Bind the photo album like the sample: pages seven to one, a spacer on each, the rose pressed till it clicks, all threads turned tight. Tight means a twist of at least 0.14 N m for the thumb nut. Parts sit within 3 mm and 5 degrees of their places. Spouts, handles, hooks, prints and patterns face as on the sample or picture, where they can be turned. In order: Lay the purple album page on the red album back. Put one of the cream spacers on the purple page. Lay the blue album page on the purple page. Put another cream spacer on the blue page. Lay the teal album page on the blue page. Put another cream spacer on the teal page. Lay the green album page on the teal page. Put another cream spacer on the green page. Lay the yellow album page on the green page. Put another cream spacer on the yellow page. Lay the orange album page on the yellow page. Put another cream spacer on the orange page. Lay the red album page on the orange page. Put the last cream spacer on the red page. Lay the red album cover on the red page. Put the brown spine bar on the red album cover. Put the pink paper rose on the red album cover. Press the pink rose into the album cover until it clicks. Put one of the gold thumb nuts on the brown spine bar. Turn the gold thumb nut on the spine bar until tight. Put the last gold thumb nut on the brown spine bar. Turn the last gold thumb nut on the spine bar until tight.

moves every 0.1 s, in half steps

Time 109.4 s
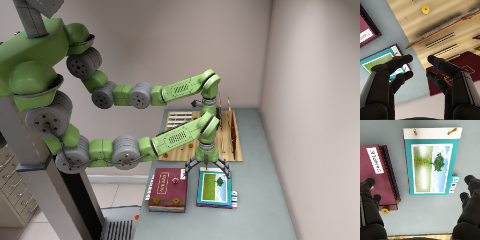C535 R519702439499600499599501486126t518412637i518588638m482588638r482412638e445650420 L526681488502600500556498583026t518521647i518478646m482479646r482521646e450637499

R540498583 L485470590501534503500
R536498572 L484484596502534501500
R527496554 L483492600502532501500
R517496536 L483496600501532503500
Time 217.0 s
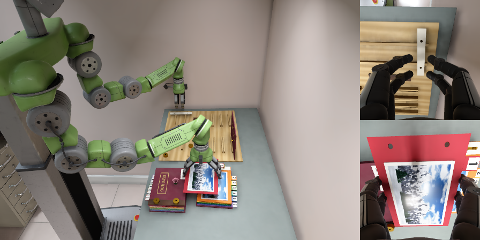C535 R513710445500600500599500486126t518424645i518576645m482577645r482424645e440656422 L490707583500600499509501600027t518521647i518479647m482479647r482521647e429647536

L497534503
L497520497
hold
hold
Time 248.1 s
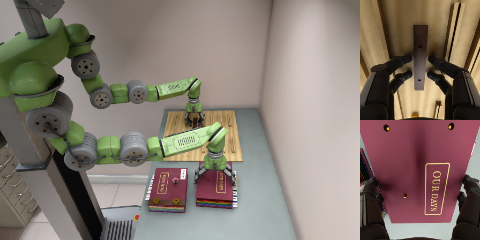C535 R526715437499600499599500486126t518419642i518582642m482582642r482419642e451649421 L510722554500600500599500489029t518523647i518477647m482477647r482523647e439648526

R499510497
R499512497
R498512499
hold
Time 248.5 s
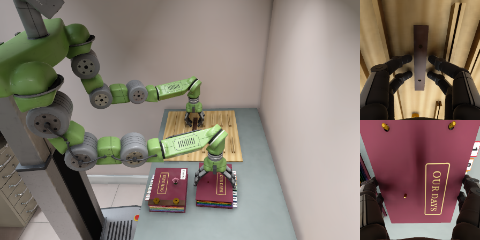C535 R526717437499600499599500486126t518419642i518582642m482582642r482419642e451650421 L510722554500600500599500489029t518523647i518477647m482477647r482523647e439648526

R498500499
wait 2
Rt500511504i500484506m500485505r500516506 Lt500497500i500503500m500503500r500497500
Rt500504501i500495502m500495502r500505502 Lt500495500i500505500m500506500r500495500
Rt500499500i500501500m500501500r500499500 Li500505500r500495500
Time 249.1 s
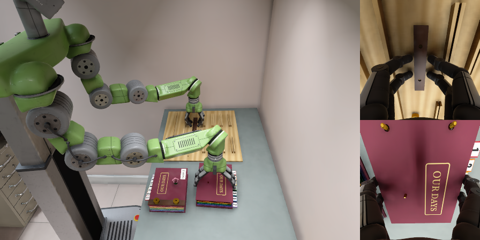C535 R526718437500600499599500486126t518419642i518583641m482582641r482418642e451650421 L510722554500600500599500489025t518520646i518479647m482479647r482521647e439648526

Rt500498499i500501499m500501499r500499499 Lt500495500i500505500m500506500r500495500
Rt500498499i500501499m500501499r500498499 Lt500495500i500505500m500506500r500495500
Rt500498498i500502498m500502498r500498498 Lt500495500i500505500m500506500r500495500
Rt500494496i500505496m500505496r500495496 Lt500495500i500505500m500506500r500495500
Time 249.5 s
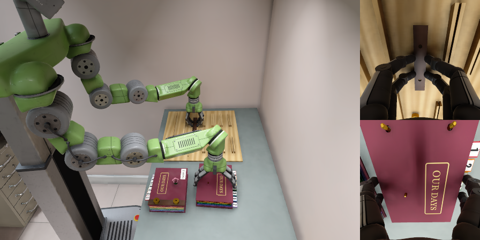C535 R526718437500600499599500486126t518417641i518585640m482584640r482416641e451650421 L510721554500600500599500489013t518514647i518485647m482485647r482516647e439648526

Rt500490492i500510493m500510493r500490493 Lt500495500i500505500m500500499r500494500
Ri500508495 Lt500495500i500505500r500499500
Lt500498500i500501499m500498499
Rr500497498 Lt500497498i500507497m500508498r500493497
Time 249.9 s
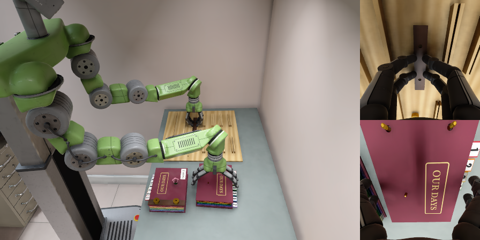C535 R526718437500600499599500486126t518407633i518594634m482593634r482407634e451650421 L510721554500600500599500489008t518511647i518486647m482486646r482514647e439648526

Lt500493496i500513494m500514496r500487495
Rt500499500 Lt500490495i500517493m500518494r500483493
Lm500518493
hold
R498492499
R496482499
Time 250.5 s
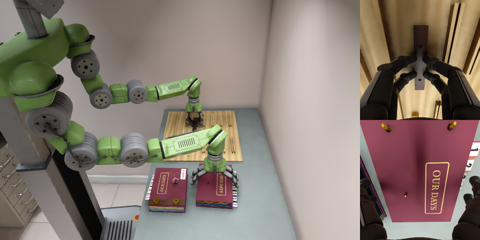C535 R526717437500600499599500486126t518406633i518594634m482593634r482406634e451650421 L510721554500600499599500489008t518511647i518486647m482487647r482514647e439648526

R495472496 L498496499
R493464491 L499488497
R487460478 L499472496
R476462461 L501456490
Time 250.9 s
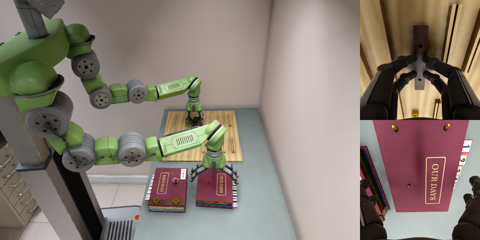C535 R524710435500600499599500486126t518406633i518594634m482593634r482406634e449648419 L510719554500600500599500489008t518511647i518486647m482487647r482514647e439647525

R463470444 L506446479501496498500
R455478431e460516471 L511442468500490500500
R450484420 L518448456500480500500
R448488415 L524460445500470500500
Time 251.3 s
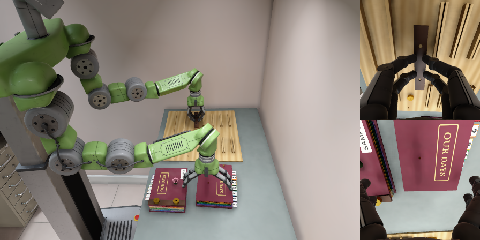C535 R515705421500600499599500486126t518406633i518594634m482593634r482406634e439651413 L513707547500600500600500497008t518511647i518486647m482487647r482514647e439643523

R448488415 L528478434500460500500
R445488416 L531492431500454500500
R445488416502502501500 L532498429499450502500e528498476
R447488417 L533498427500448500500e528494474
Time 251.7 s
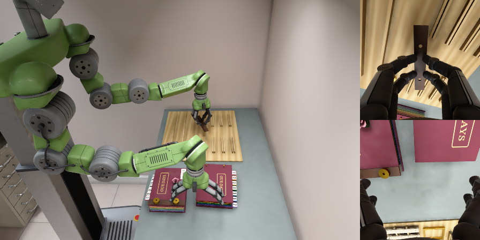C535 R504702402501600500599499486126t518406633i518594634m482593634r482406634e427653407 L520705532500600500595500531008t518511647i518486647m482487647r482514647e444643517

R454490428 L531498426500448500500
R460492441 L530498428498448499500
R473494458 L532498429499448497500
R482496472 L532500429501448498500
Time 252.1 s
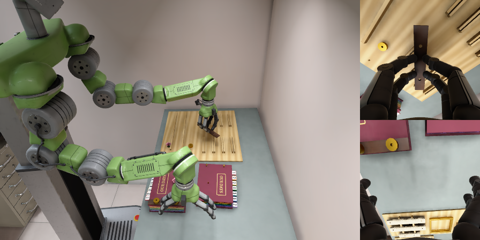C535 R496700389500600500599500486126t518406633i518594634m482593634r482406634e421653404 L527704516500600500576500565008t518511647i518486647m482487647r482514647e450643511

R490498488 L532498429500448500500
L532498429498448499500
L530498428499448497500
L529498432499450497500
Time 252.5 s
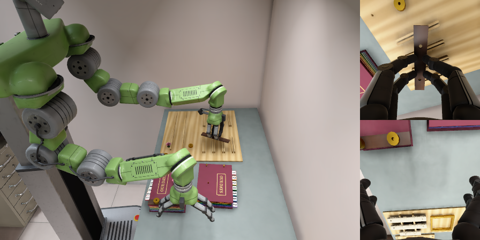C535 R495700388500600500599500486126t518406633i518594634m482593634r482406634e420653404 L535705500500600500545500589008t518511647i518486647m482487647r482514647e457641504

R498498499 L526498439498454499500
L523496449500462500500
L515496463500472500500
L508498477499482497500
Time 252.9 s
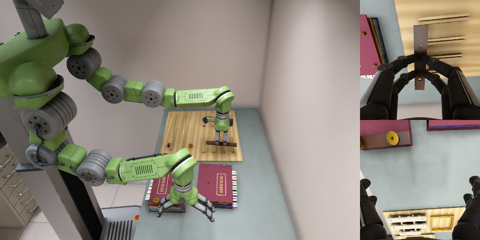C535 R495700387500600500599500486126t518406633i518594634m482593634r482406634e420653404 L540704489499600500517500598008t518511647i518486647m482487647r482514647e464637498

L501498490499492497500
L498498499
hold
hold
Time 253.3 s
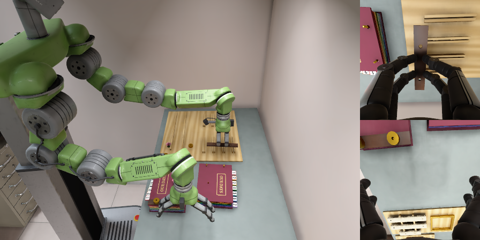C535 R494700388500600500599500486126t518406633i518594634m482593634r482406634e420653404 L541704487500600500514500599008t518511647i518486647m482487647r482514647e464637498

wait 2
R497500501
L497498503
hold
R499498502
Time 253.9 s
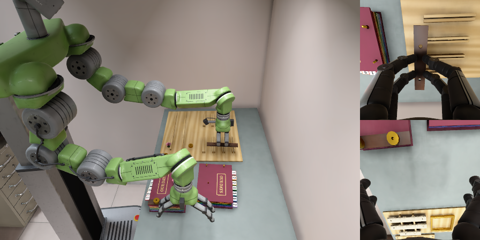C535 R494700388500600500599500486126t518406633i518594634m482593634r482406634e420653404 L541705488500600500514500599008t518511647i518486647m482487647r482514647e464637498

hold
hold
Rt500506505i500495504m500494505r500506504 L493500491
Rt500512509i500489508m500488509r500511508 L488500481
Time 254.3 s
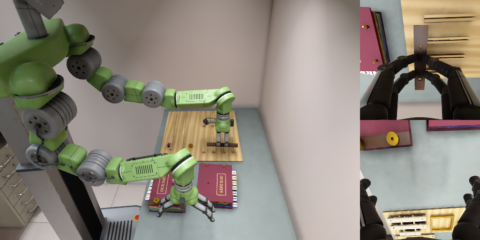C535 R495700388500600500599500486126t518407634i518593634m482593634r482407634e421653404 L541705487500600500514500599008t518511647i518486647m482487647r482514647e464638498

Rt500513509r500512508 L482500466
Rt500512508i500490506m500488507r500511507 L477500451
Rt500510506i500489506m500487506r500513507 L470500436
Rt500509504i500488505m500493503r500511505 L467500426498500499500
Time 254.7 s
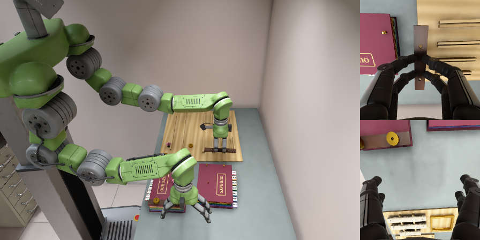C535 R495700388500600500599500486126t518422644i518581643m482578644r482420643e421653404 L536705476500600500514500599008t518511647i518486647m482487647r482514647e460640493

Ri500495503m500496502r500504502 L466504428
Rt500499500i500497502m500497501r500503501 L471506439498502499500
Rt500498500i500497501r500502501 L478506456
Rt500499500 L483508471
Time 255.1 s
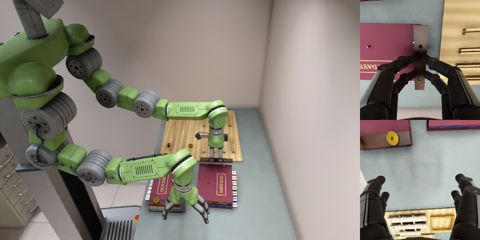C535 R495700388500600500599500486126t518425646i518575646m482573646r482426646e421653404 L530706463501600499515501599008t518511647i518486647m482487647r482514647e456644487

Ri500498501m500496501r500504501 L491506484
Rt500506502i500493503m500491503r500509503 L496504494
Rt500502501i500497501m500497501r500502501 L497504501
Rt500501500i500500499m500502500r500498500 L497506501
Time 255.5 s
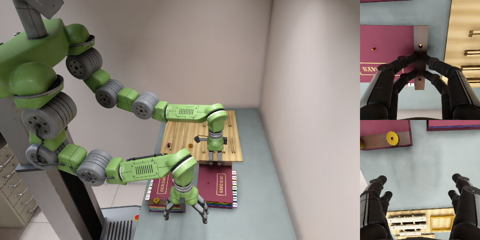C535 R495700388500600500599500486124t518429648i518569648m482567648r482433648e421653404 L529708460501600499515501599008t518511647i518486647m482487647r482514647e455644486

Rt500499499 L497506501
Ri500503499r500497499 L497506501
L497508503
L499508504
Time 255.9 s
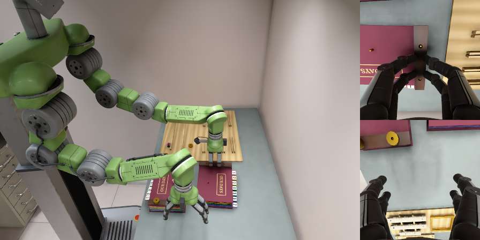C535 R495700388500600500599500486126t518428647i518572647m482571647r482428647e421653404 L529710460501600499515501599008t518511647i518486647m482487647r482514647e455645486

L499508502
L497506501
hold
hold
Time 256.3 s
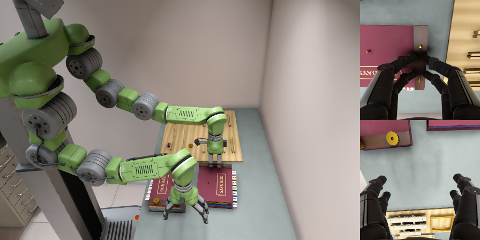C535 R495700388500600500599500486126t518428647i518572647m482571647r482428647e421653404 L529712460501600499515501599008t518511647i518486647m482487647r482514647e455645486

hold
Lt500492496i500514493m500515493r500485493
Lt500500498i500504497m500505497r500495497
Lt500510500i500493499m500493499r500507499
Lt500513500i500488500m500488500r500511499
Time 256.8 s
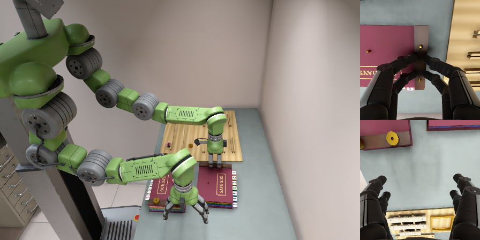C535 R495700388500600500599500486126t518428647i518572647m482571647r482428647e421653404 L529712460501600499515501599010t518513646i518487646m482487646r482515646e455645486

Lt500513501i500487501m500486500r500512500
Lt500507500i500492500m500491500r500507500
Lt500502500i500497500m500497500
hold
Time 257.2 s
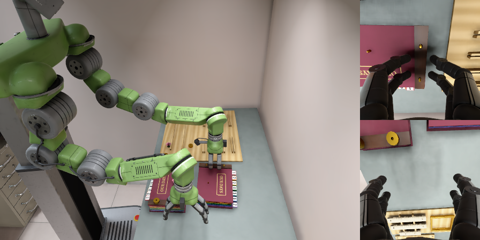C535 R495700388500600500599500486126t518428647i518572647m482571647r482428647e421653404 L529712460501600499515501599034t518525646i518475646m482475646r482525646e455645486

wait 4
L497496501
L497490501
L497484501
Re503502499 L499476502e504482499
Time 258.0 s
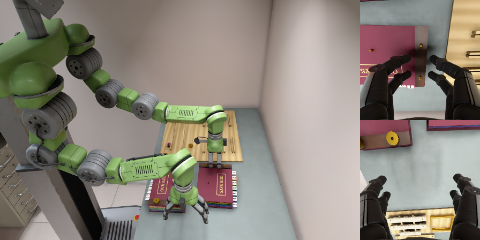C535 R495700388500600500599500486126t518428647i518572647m482571647r482428647e421653404 L529709460501600499515501599034t518525646i518475646m482475647r482525646e455645486

L499472502
L497470501
L495476502
L497478501
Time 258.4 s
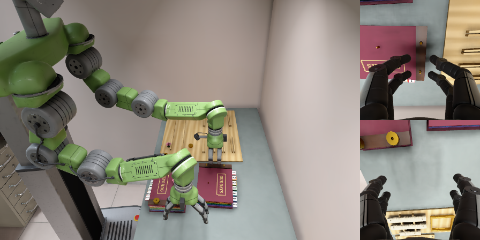C535 R495700388500600500599500486126t518428647i518572647m482571647r482428647e421653404 L529704460501600499515501599034t518525646i518475646m482475646r482525646e455642486

L497488503
hold
L497498501
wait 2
R497498503 L499500504
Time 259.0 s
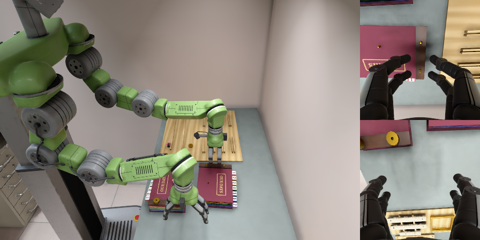C535 R495700388500600500599500486126t518428647i518572647m482571647r482428647e421653404 L529702460501600499515501599034t518525646i518475646m482475646r482525646e455642486

R498498506500498500500 L498498506 B500500499
R499498508 L497498509 B500499498
R501500509 L496498511500498500500 B500499497
R502500511500498500500 L497498514 B500499495
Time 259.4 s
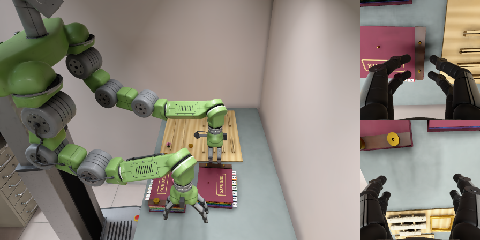C535 R495700388500600500599500486126t518428647i518572647m482571647r482428647e421653404 L529703461501600499515501599034t518525646i518475646m482475647r482525646e455642486

R503498514 L498498516500498500500 B500498494
R505496517500498500500 L498498518500496500500 B500497493
R504498518500496500500 L496498522 B501497493
R503500520 L495498526500496500500 B501497491
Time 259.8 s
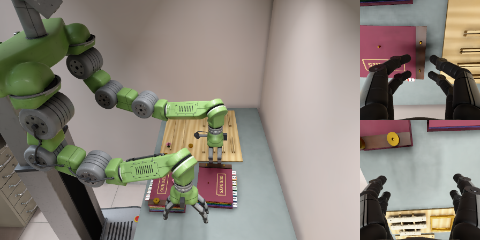C535 R495700388500600500599500486126t518428647i518572647m482571647r482428647e420653403 L529702460501600499515501599034t518525646i518475646m482475647r482525646e455643486

R506500524500496500500 L496500528 B500497490
R508498526501496498500 L496500530500496500500 B500497489
R507498528501496498500 L494498534500494500500 B500496488
R508498531500494500500 L495498537500494500500 B500496487
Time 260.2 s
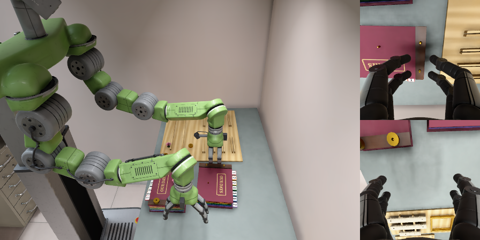C535 R495700388500600500599500486126t518428647i518572647m482571647r482428647e420652401 L529703460500600499514501599034t518525646i518475646m482475646r482525646e455645485

R510498531500494500500 L495498538500496500500 B500496487
R511498534500494500500 L495498543500494500500 B501495486
R512498538500494500500 L497498544500494500500 B501495484
R512500538500494500500 L496500545500494500500 B501495483
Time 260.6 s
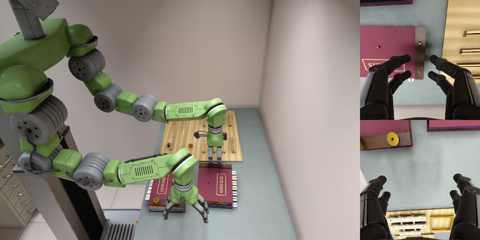C535 R495700388500600500599500486126t518428647i518572647m482571647r482428647e420652399 L529702461500600498515502599034t518525646i518475646m482475647r482525646e455646484

R511500540501494498500e512506508 L493498549500494500500 B500494483
R512498543501492498500 L493498550500492500500 B500494482
R512496543500492500500e509502505 L493498550500492500500e492500523 B501494481
R512496545500492500500 L494498553502492501500 B501494481
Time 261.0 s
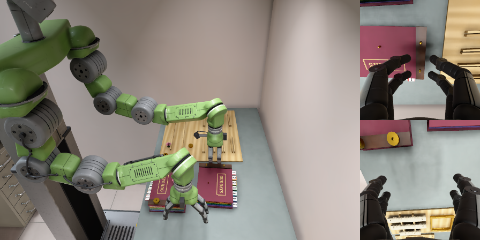C535 R494700388500600499599500486126t518428647i518572647m482571647r482428647e419652396 L529702460501600498515502599034t518525646i518475646m482475647r482525646e454648482

R515500546502492501500 L496500558502492501500 B501493480
R517502548502492501500 L494502557500492500500 B500493479
R516498550501492498500 L494498559500492500500 B500493478
R514496550501490498500 L493498561500492500500 B501493478
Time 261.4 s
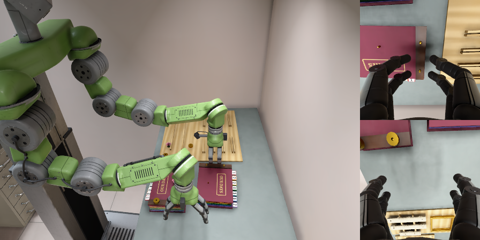C535 R495700388500600500599500486126t518428647i518572647m482571647r482428647e419651393 L529703460500600498515502599034t518525646i518475646m482475647r482525646e454650480

R516496550500490500500 L493498561500490500500 B501493478
R518500551500492500500 L493500561502490501500 B501493477
R517500553500492500500 L494498564502490501500 B500492477
R516498555501490498500 L493498566500490500500 B501492476
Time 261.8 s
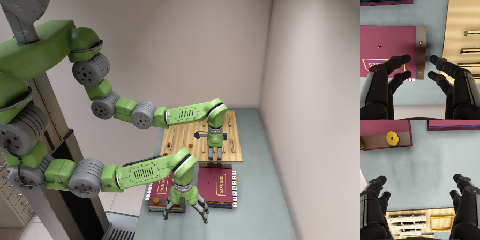C535 R495700388499600499599501486126t518428647i518572647m482571647r482428647e419650390 L529703460500600498515502599034t518525646i518475646m482475647r482525646e454651477

R516498555501490498500 L492498565500492500500 B501492476
R516498555503490499500 L492498565500492500500 B501492476
R518500555502490501500 L493500568502490501500 B500492476
R518498555500490500500 L493498568502490501500 B500492475
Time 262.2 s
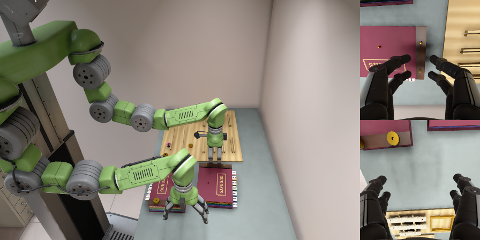C535 R495700388500600500599500486126t518428647i518572647m482571647r482428647e418649387 L529703460500600498515502599034t518525646i518475646m482475647r482525646e453652474

R516498557500490500500e522500521 L493498568500490500500 B501492475
R516498557501490498500e513506511 L493498568500490500500e491496524 B501492475
R518498555501490498500 L493498568502490501500 B501492475
R518498555500490500500 L493498566502490501500 B501492475
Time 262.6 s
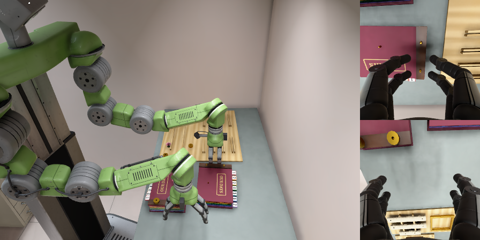C535 R495700388500600500599500486126t518428647i518572647m482571647r482428647e418648385 L529702460500600498515502599034t518525646i518475646m482475647r482525646e453652470

R518500555500490500500 L493500568500490500500 B501492476
R518498555501492498500 L493500568501490498500 B500492476
R516498555503492499500 L492498565503490499500 B500492476
R515496554503490499500 L490496564502490501500 B501493476
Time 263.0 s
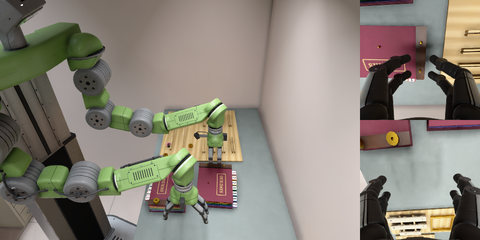C535 R495700388500600500599500485126t518428647i518572647m482571647r482428647e418646383 L529703460501600498515502599034t518525646i518475646m482475647r482525646e452653466

R515498552500490500500 L492496563500490500500 B501493476
R518500551500490500500 L495500562500490500500 B501492476
R516500550500490500500 L495500562502492501500 B500492477
R514498550501492498500 L493498561502492501500 B500493478
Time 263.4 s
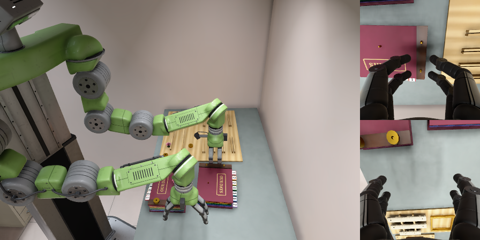C535 R495700387499600500599501486126t518428647i518572647m482571647r482428647e418644382 L529703460500600498515502599034t518525646i518475646m482475647r482525646e452653462

R514498550501492498500 L491496561500490500500 B501493478
R514496550501492498500 L492496559500492500500 B501493478
R515498548501492498500 L495498556503492499500 B501493479
R514498543500492500500 L496498554503492499500 B500493480
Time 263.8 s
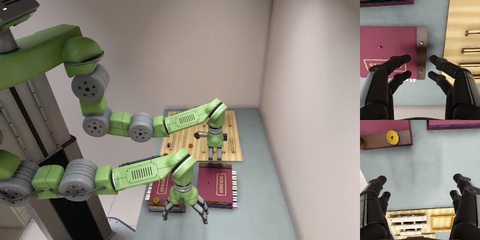C535 R494700387500600500599500485126t518428647i518572647m482571647r482428647e417641381 L529703460500600498515502599034t518525646i518475646m482475647r482525646e452653458

R514498543500492500500 L494498553500492500500 B501494480
R512498543501492498500 L493498550500492500500 B501494481
R513498541501492498500e517496519 L493498549500492500500 B501494482
R512498538502492501500e519498518 L494498547500494500500e501494515 B500494483
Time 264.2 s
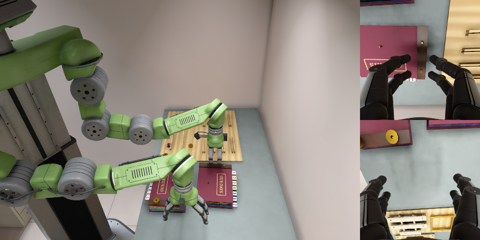C535 R495700387500600499599500486126t518428647i518572647m482571647r482428647e417639380 L529703459500600498515502599034t518525646i518475646m482475647r482525646e453653454

R508498537502494501500e517492517 L495498545502494501500e502492513 B500495483
R509496535501494498500 L495496543502494501500e502494513 B500495484
R509500533500494500500 L494498540500494500500e502498513 B501495485
R510498531500494500500 L495498538500494500500 B501495486
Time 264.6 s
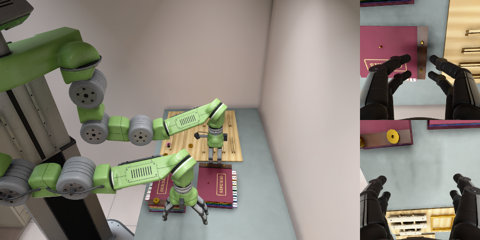C535 R494700387499600500599501485126t518428647i518572647m482571647r482428647e418637379 L529702459500600498515502599034t518525646i518475646m482475647r482525646e453652451

R507498528 L495500532500494500500 B500496487
R508498526501496498500 L496498530 B500496488
R506496525501496498500 L496496530501496498500 B500497489
R505498523501496498500 L496496528 B500497490
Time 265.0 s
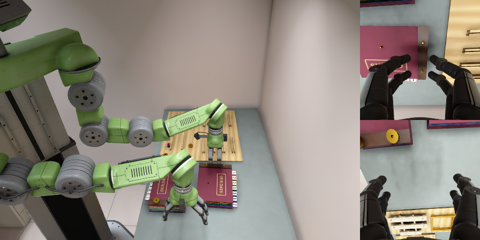C535 R494700387500600500599500485126t518428647i518572647m482571647r482428647e417635379 L529703459501600498516502599034t518525646i518475646m482475647r482525646e453652449

R503498520500496500500 L496498524500496500500 B500497491
R502498518500496500500 L497498520 B501497493
R503498514 L496498518502498501500 B501498494
R502500511500498500500 L496498516502498501500 B500498494
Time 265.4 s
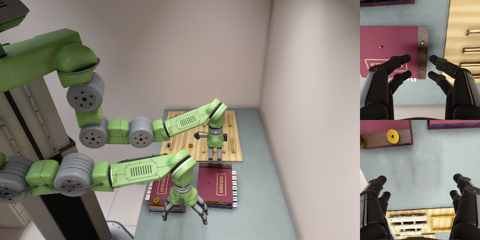C535 R494700387500600500599500485126t518428647i518572647m482571647r482428647e417634379 L529703459500600498516501599034t518525646i518475646m482475647r482525646e453652448

R501498509 L498498512500498500500 B500499495
R499496508 L497498509 B500499497
R498498506 L495498507 B500499498
R497498503501498498500 L497500503500498500500
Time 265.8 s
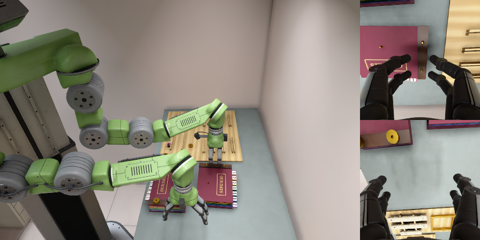C535 R494700387499600500599501485126t518428647i518572647m482571647r482428647e417633379 L529703459500600498516502599034t518525646i518475646m482475647r482525646e453651447

L496498501
R496498499500500500500
hold
hold
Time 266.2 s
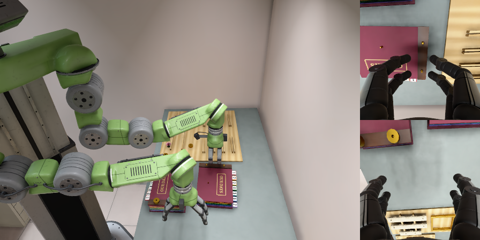C535 R494700387500600500599500485126t518428647i518572647m482571647r482428647e417633379 L529703459500600498515502599034t518525646i518475646m482475647r482525646e453652447

Rt500503500i500498500m500499500r500502500 L488498509t500501500i500499500m500499500r500501500
Rt500509500i500492500m500493500r500508500 L476498519500502500500
Rt500512500i500489500m500489500r500511500 L461496533500504500500
Rt500510499i500489499m500490499r500510499 L448496545500504500500
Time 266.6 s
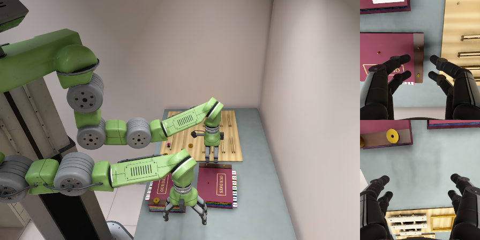C535 R494700387500600500599500485112t518436647i518565647m482565648r482435647e417633379 L525702463500600498517502599035t518526646i518474646m482474647r482526646e449652448

Rt500507499i500490499m500490499r500510499 L434498559500504500500
Rt500505500i500496500m500491500r500509500 L426498569502506501500
Rt500504500i500495500m500496500r500505500 L423498572502508501500
Rt500500501 L422500570502508501500
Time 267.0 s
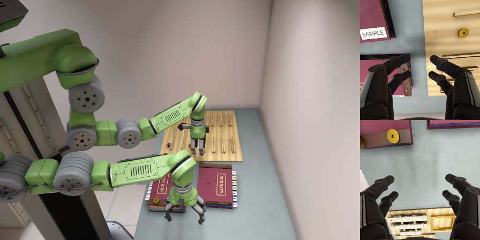C535 R494700387500600500599500485096t518444646i518556647m482554647r482446647e417633379 L510702478501600499521501598036t518526646i518474646m482474647r482526646e438653450

Ri500490500m500493500r500508500 L421500572502506501500
Rt500499500i500498500m500499500r500502500 L421498572502506501500
Rt500503500i500499500 L421498572502508501500
Rt500507500i500495500m500495500r500504500 L424502570501508503500
